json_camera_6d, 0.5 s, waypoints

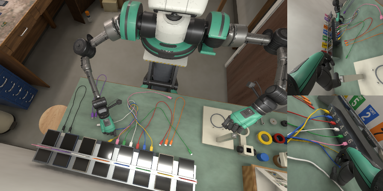R -193 213 907, -6 48 88, 39 82 -42, 6, tips 18 32 107, 19 63 108, 7 44 74, -10 40 64, -21 39 58. L 410 149 676, 9 71 70, 97 -21 9, 14, tips 17 -27 106, 17 -67 108, 7 -44 74, -10 -40 66, -21 -39 60. Base. Camera 909, 0 -42 -91
{"right": {"position": [-0.193, 0.213, 0.907], "rotation": [0.920, -0.313, 0.235, 0.386, 0.822, -0.418], "gripper": 0.006, "thumb": [0.018, 0.032, 0.107], "index": [0.019, 0.063, 0.108], "middle": [0.007, 0.044, 0.074], "ring": [-0.010, 0.040, 0.064], "little": [-0.021, 0.039, 0.058]}, "left": {"position": [0.410, 0.149, 0.676], "rotation": [-0.209, -0.670, 0.712, 0.974, -0.209, 0.088], "gripper": 0.014, "thumb": [0.017, -0.027, 0.106], "index": [0.017, -0.067, 0.108], "middle": [0.007, -0.044, 0.074], "ring": [-0.010, -0.040, 0.066], "little": [-0.021, -0.039, 0.060]}, "base": [0.000, 0.000, 0.000]}

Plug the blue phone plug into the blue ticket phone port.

{"right": {"position": [-0.220, 0.209, 0.876], "rotation": [0.947, -0.247, 0.207, 0.314, 0.847, -0.428], "gripper": 0.012, "thumb": [0.018, 0.028, 0.106], "index": [0.018, 0.066, 0.108], "middle": [0.007, 0.044, 0.074], "ring": [-0.010, 0.040, 0.066], "little": [-0.021, 0.039, 0.059]}, "left": {"position": [0.410, 0.149, 0.676], "rotation": [-0.209, -0.670, 0.712, 0.974, -0.209, 0.088], "gripper": 0.014, "thumb": [0.017, -0.027, 0.106], "index": [0.018, -0.067, 0.107], "middle": [0.006, -0.044, 0.074], "ring": [-0.009, -0.040, 0.066], "little": [-0.021, -0.039, 0.059]}, "base": [0.000, 0.000, 0.000]}
